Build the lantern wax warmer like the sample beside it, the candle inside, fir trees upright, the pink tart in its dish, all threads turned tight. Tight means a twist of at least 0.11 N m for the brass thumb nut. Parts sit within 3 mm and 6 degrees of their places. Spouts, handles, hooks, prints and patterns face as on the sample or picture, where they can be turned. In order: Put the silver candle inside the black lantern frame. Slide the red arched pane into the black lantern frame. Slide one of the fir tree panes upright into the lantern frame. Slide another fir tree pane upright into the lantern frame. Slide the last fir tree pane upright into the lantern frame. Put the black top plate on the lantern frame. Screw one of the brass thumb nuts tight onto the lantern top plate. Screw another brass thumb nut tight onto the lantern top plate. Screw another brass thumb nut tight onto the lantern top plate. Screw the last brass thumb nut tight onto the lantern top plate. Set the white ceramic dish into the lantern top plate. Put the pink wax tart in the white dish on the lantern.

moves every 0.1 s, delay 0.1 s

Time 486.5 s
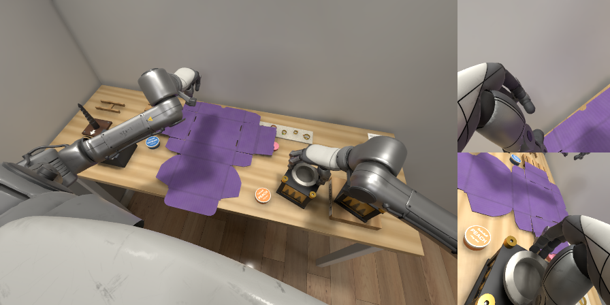C556 R559648328502600504428499569075t511506634i526596635m507598635r489546560e630603240 L470630400505595531467531411014t516471622i518428624m506453580r489456571e390612310 E524556

R500504499t502522499
R500501499t502522499
Rt502523499i498489500
Rt502523498
Rt502523498
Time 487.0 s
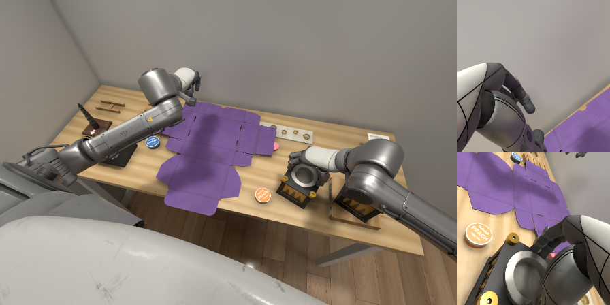C556 R559650328502600504428499569075t511506634i525596635m507598635r489546560e630604240 L470630400505595531467531411014t516471622i518428624m506453580r489456571e390612310 E524556

Rt501511500i499494500m500494500
Rt500499500i501500500m500499500
Ri500501500m500501500
Ri500501500
Rt500501500i500501500m500501500
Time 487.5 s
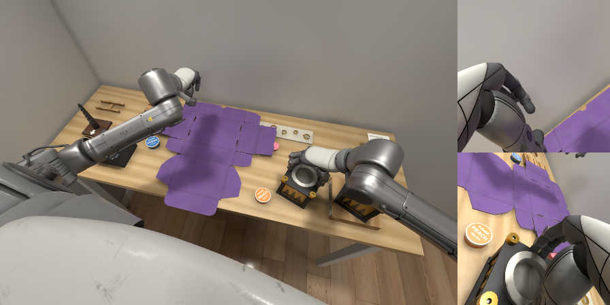C556 R559650328502600504428499569078t511504634i526597635m507598635r489546560e630604240 L470630400505595531467531411014t516471622i518428624m506453580r489456571e390612310 E524556

Rt500499500i500501500m500501500
Rt499495500i500505500m500505500r500500501
Rt499494500i500505500m500506500r500498505
Rt499496500m500504500r500499506
